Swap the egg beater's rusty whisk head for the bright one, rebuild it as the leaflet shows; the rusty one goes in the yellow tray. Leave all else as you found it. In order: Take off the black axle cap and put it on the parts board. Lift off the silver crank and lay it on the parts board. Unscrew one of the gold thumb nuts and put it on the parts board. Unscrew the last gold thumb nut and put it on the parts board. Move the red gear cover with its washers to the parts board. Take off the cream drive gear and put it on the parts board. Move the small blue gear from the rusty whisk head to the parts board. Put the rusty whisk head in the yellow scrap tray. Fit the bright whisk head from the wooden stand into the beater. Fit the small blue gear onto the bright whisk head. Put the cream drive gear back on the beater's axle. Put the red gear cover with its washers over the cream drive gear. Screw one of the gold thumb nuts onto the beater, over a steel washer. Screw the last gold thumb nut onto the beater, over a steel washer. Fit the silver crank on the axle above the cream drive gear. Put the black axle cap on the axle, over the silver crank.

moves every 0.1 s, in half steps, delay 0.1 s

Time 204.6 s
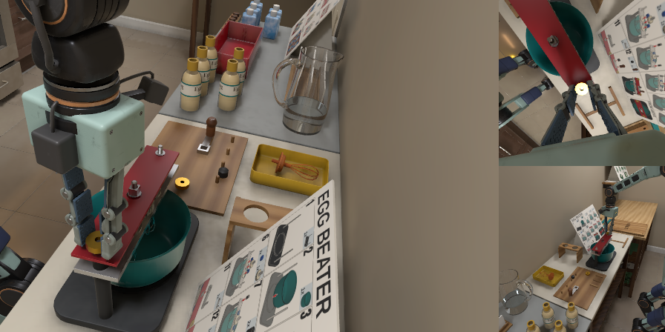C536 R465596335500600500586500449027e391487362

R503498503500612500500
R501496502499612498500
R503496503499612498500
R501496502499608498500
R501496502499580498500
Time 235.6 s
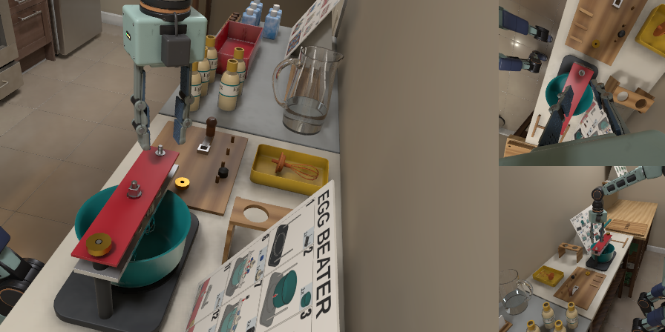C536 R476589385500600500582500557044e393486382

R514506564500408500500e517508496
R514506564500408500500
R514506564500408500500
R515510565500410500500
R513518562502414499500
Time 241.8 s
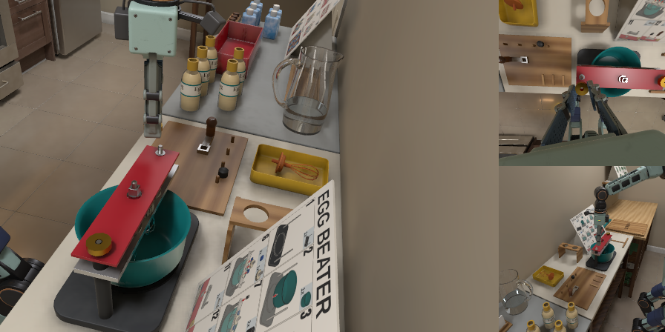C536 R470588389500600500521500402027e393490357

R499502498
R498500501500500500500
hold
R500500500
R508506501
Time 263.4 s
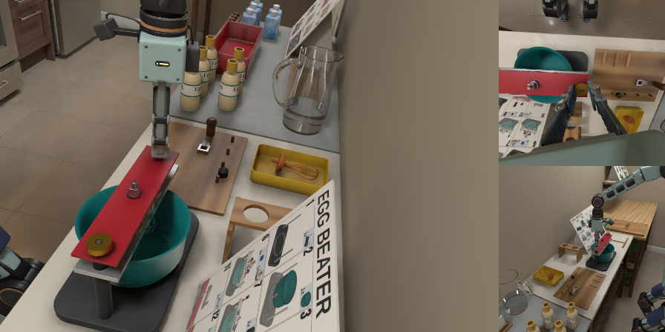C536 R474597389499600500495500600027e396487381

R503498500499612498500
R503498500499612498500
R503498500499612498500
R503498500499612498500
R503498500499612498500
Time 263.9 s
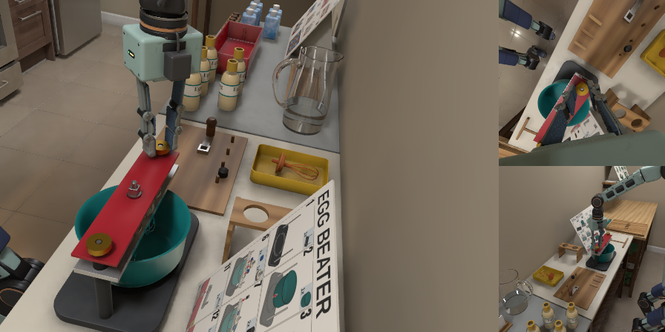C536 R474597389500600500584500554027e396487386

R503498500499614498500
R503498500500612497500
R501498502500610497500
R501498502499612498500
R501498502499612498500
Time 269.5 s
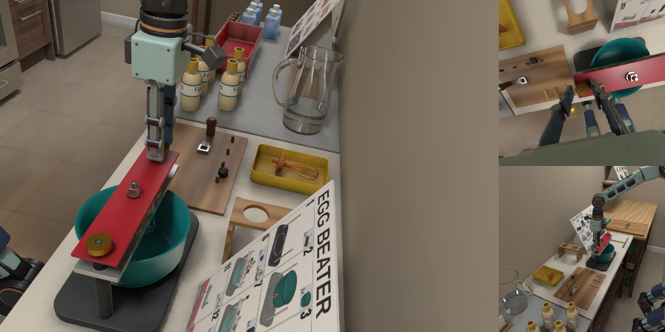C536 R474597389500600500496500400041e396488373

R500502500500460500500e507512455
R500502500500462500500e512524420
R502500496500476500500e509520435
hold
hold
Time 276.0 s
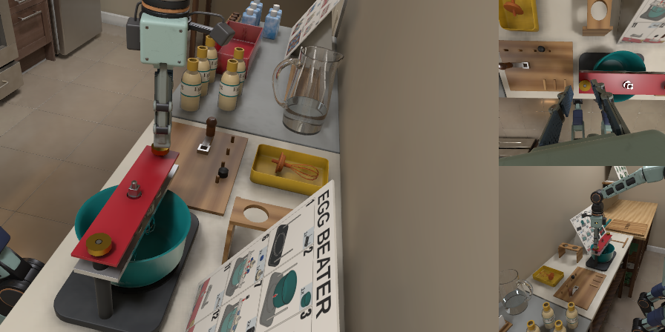C536 R474590391501600500517500401044e393487396

R513500547498414501500
R514506548498410501500
R513508547500408500500
R513510547500408500500
R511512548500408500500
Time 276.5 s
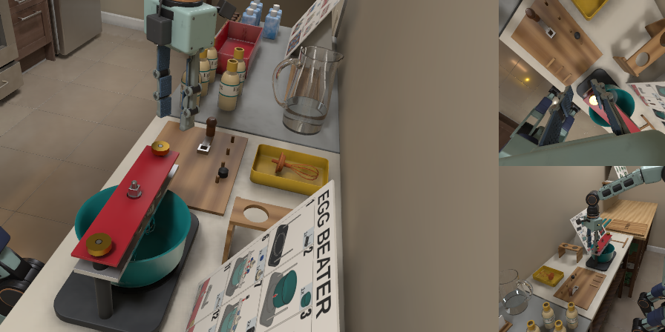C536 R478591405500600500588500452044e397489397

R511516548500408500500
R513518547500408500500
R511520545500408500500
R511522545501406502500
R513522544500408500500
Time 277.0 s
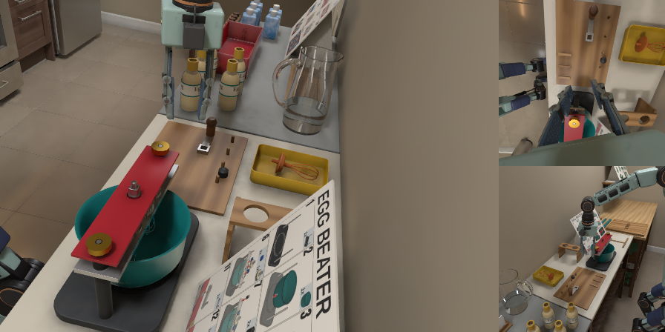C536 R481595416500600500596500528044e401491397

R513522544500408500500
R510524544500408500500
R512524542500408500500
R513524544500406500500
R513524544500408500500
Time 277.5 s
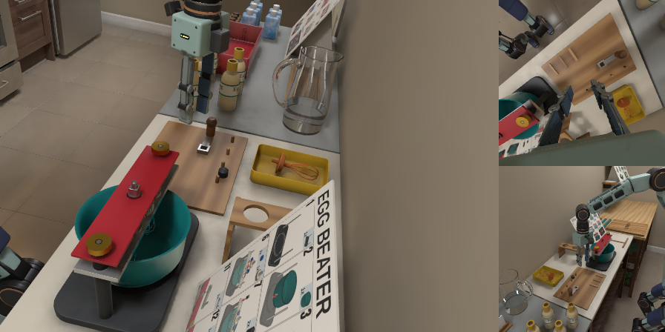C536 R484602428500600499540501592044e408496398

R510526544500410500500
R510526544500408500500
R512524542500406500500
R512524542500406500500
R511524545500408500500
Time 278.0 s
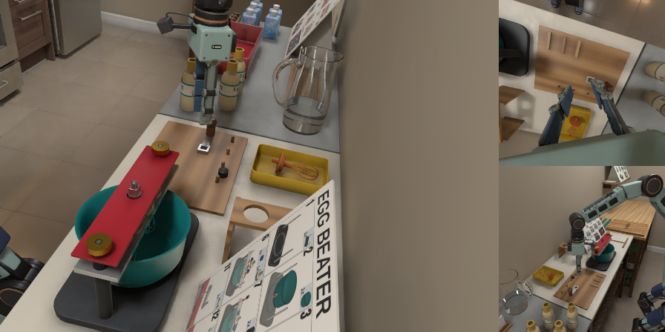C536 R487609441500600499448501585044e418505399

R511528545501410502500e533536499
R510532544501408502500e536540499
R512544537502418499500
R508560532502432499500
R505560522500456500500
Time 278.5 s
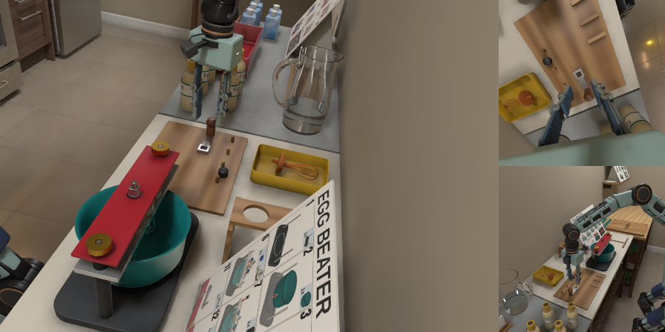C536 R490618451500600500404500529044e425514400

R502548509500480500500
R500526503
hold
R500502500
hold
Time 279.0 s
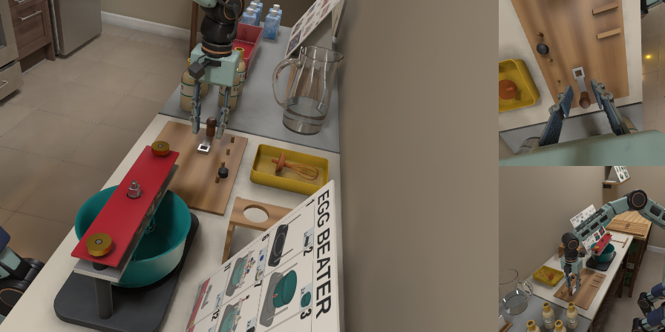C536 R490627453500600500401500515044e429520402

hold
R501514502
R501528504
R501534504500502500500
R501530502
R502518499
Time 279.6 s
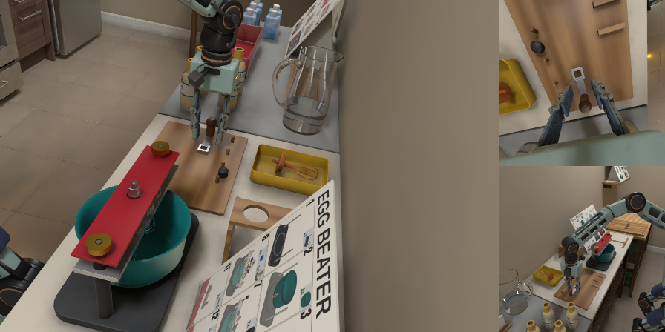C536 R490633454500600500401500516044e431523403

hold
hold
R500500500500500500460
R500500500500500500460
R500500500500500500460
R500500500500500500463
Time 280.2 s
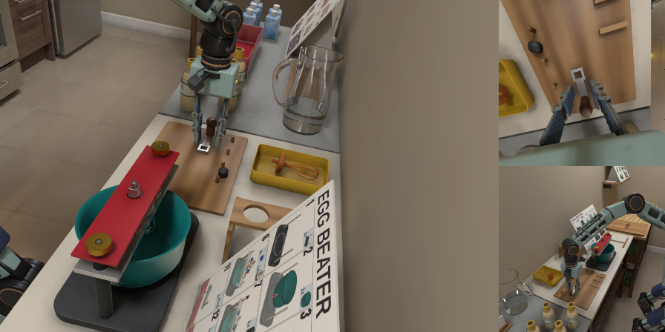C536 R490634454500600500401500516031e431524403

hold
hold
hold
hold
R500484500
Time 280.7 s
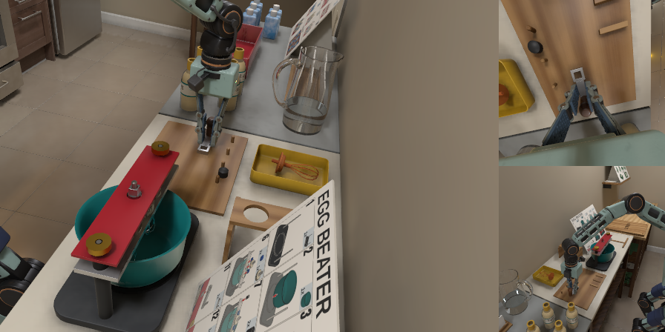C536 R490634454500600500401500516017e431524403

R499466496500504500500
R495442481500518500500
R489426462500538500500
R486420439500562500500
R482426424500578500500
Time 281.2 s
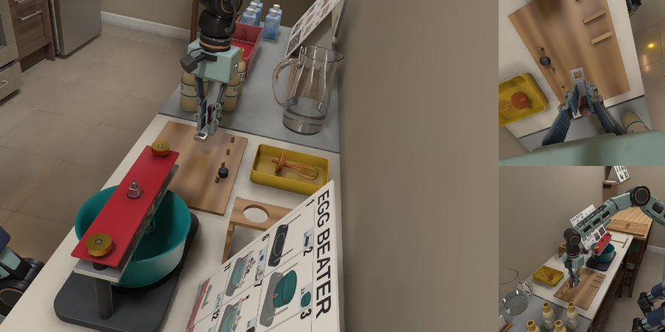C536 R489618446501600500410501543017e424511398

R481430417501584502500
R481430417501586502500
R479428416500588503500
R479430416500588503500
R480436413498588501500
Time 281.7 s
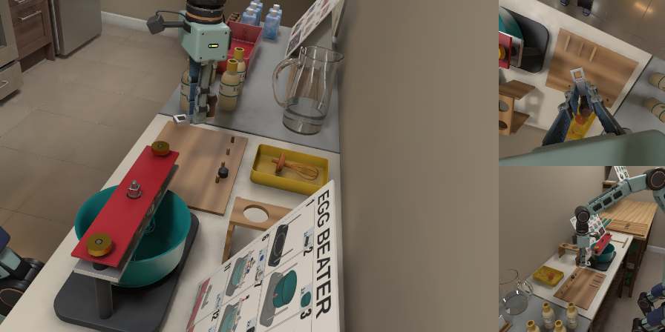C536 R483599424500600501468500595017e409495390

R479440409498590501500
R478452404500588500500
R477464397500590500500
R476476393501590502500
R476484393501588502500
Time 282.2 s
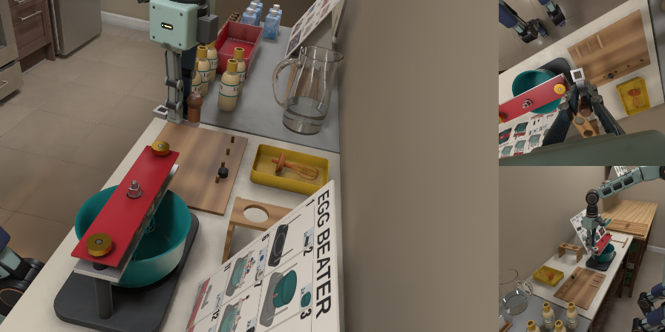C536 R478588397501600501550499586017e396487385

R476490395498586501500
R476492393498586501500
R475494391498586501500
R475496391500586500500
R475500398500582500500
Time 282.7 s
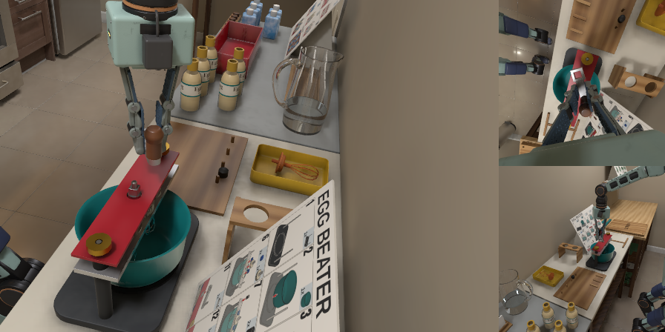C536 R471586368500600501597500523017e390484380

R479506409498574501500
R487516438498550501500
R494524468497524500500
R497516490497508500500
hold
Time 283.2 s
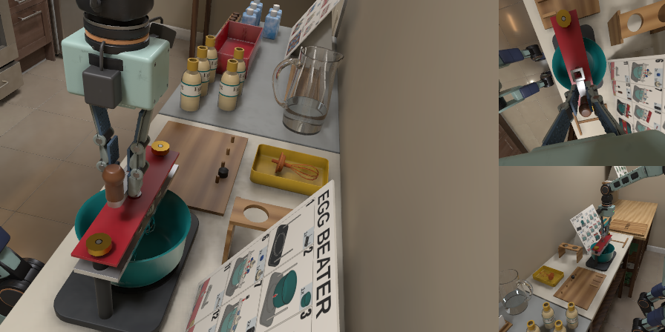C536 R468589354500600500599500484017e391485378

hold
R501500502
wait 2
R501502502
R501506502500502500500
R501510502
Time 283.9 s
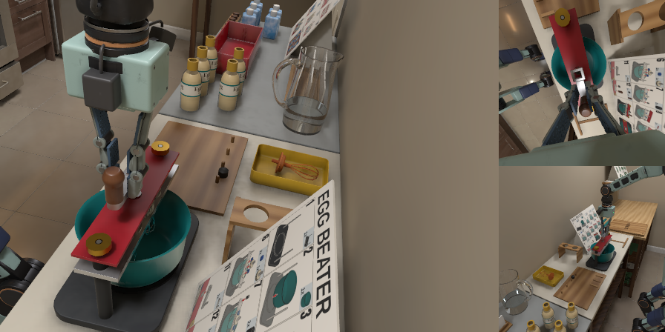C536 R468590354500600500599500483017e391485378

R501512502
R500514500
R500512500
R500508500
hold
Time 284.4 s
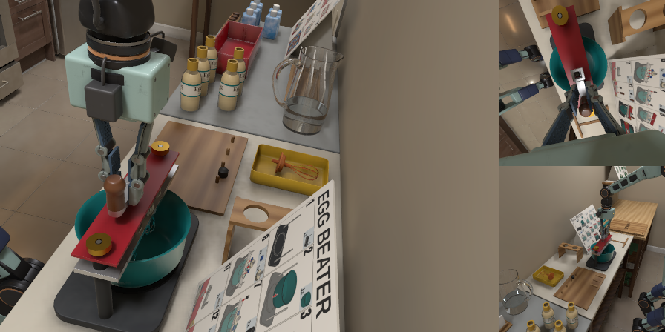C536 R468593354500600500599500483017e393485378

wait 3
R499500498
R499502498
R499506498
R500508500
R500506500
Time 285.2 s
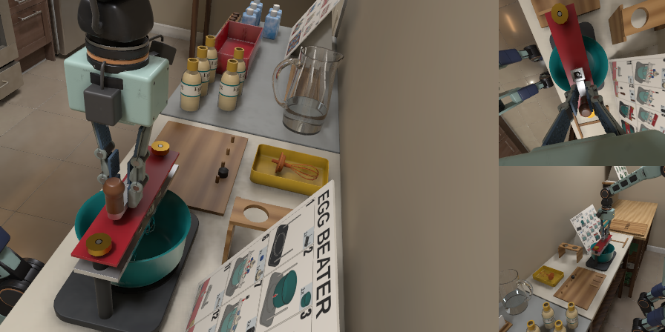C536 R468595354500600500599500483017e393486378

hold
hold
R500500500
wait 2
R500502500
R500506500
R500508500
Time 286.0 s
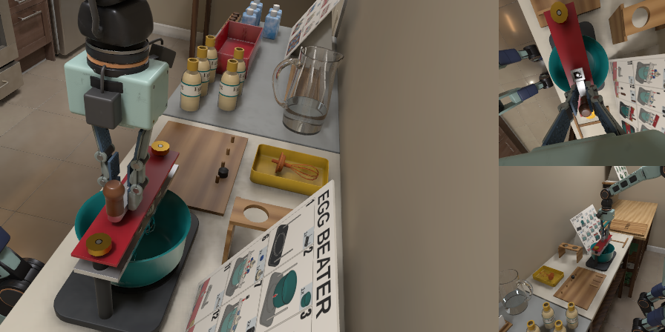C536 R468596354500600500599500483017e393486378

R500506500
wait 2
R500500500
hold
R500500500500500500516
hold
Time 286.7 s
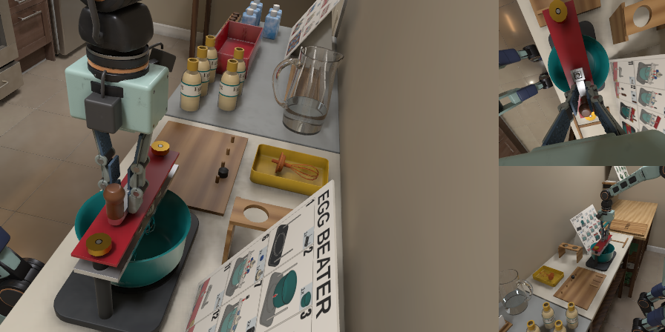C536 R468597354500600500599500483017e394486377

hold
hold
R500498500
R500488500
R500472500
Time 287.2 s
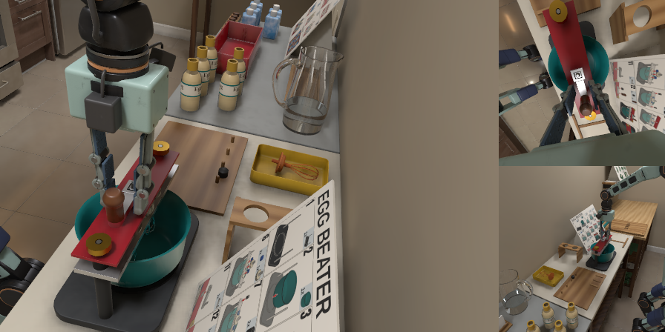C536 R468596354500600500599500483033e394486377

R500444503
R502426506500500500507
R509434521
R518458540
R530488564
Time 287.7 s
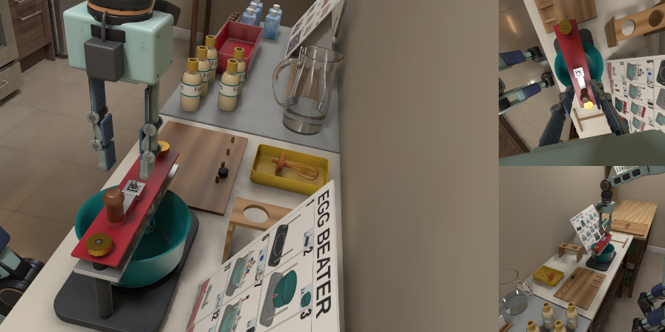C536 R470581358500600500599499483040e389484379

R539512582
R544524588
R544524591
R544524594
R543526592
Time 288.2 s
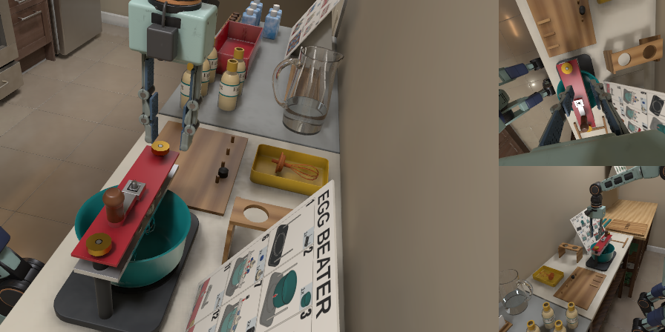C536 R480585379500600499599500483040e396487384

R543530589
R543536589
R540546583
R538556577
R534566573e543540524
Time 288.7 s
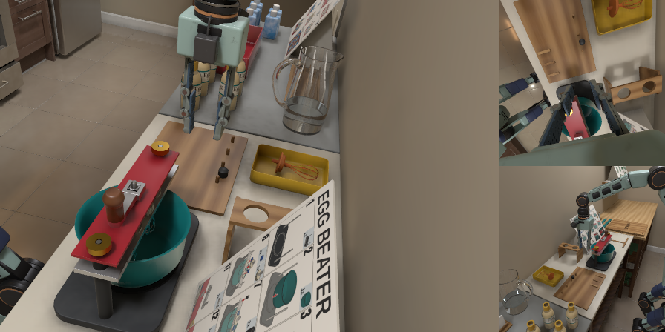C536 R491595403499600499599501483040e408495393

R531574568
R530576561
R530578561
R528578555
R523572543
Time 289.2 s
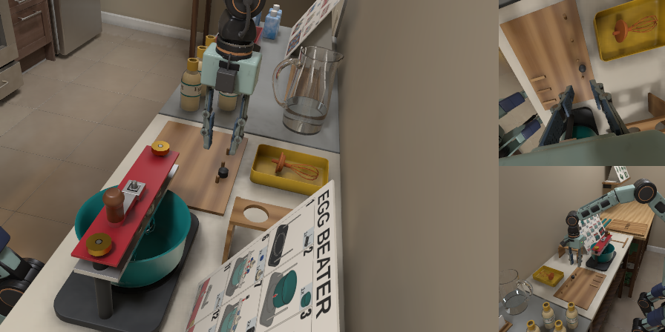C536 R500617422499600499598501483040e422511403

R515556527
R506538511
R501518502
hold
hold
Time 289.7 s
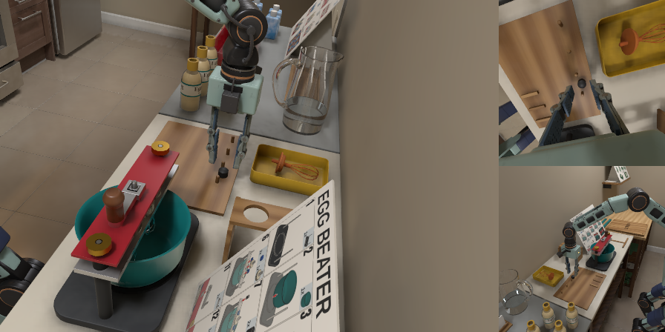C536 R502626426500600500598500483040e426517405

hold
hold
R500508500
R500516500
R502526499
R502530499
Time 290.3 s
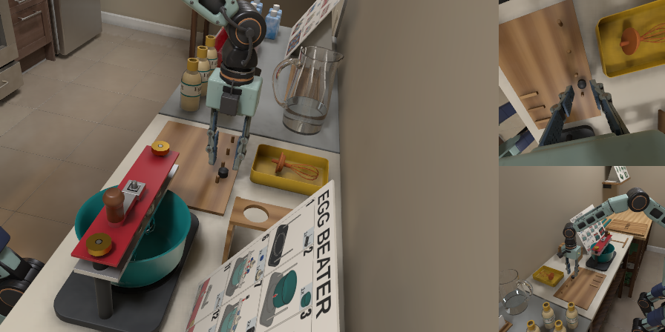C536 R502628426500600500598500483040e427518406

R502528499
R500520500
hold
hold
R500500500
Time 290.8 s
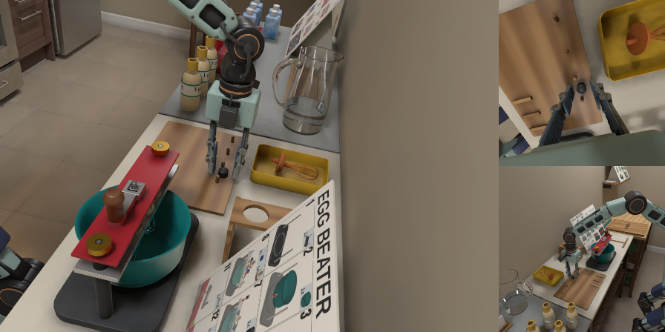C536 R502634426500600500598500483040e428520406

R500500500500498500460
hold
R500500500
hold
hold
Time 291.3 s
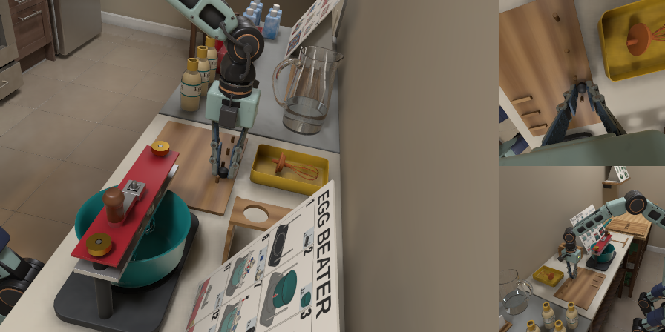C536 R502634426500600500599500484021e428520406

hold
hold
hold
R500486500
R499470498
R493444488
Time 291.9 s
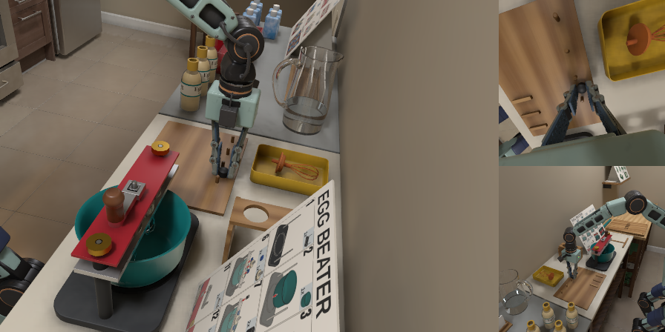C536 R502633426500600500599500484021e428520406

R487426475
R479416455500502500500
R471420443
R469422437
R466422437
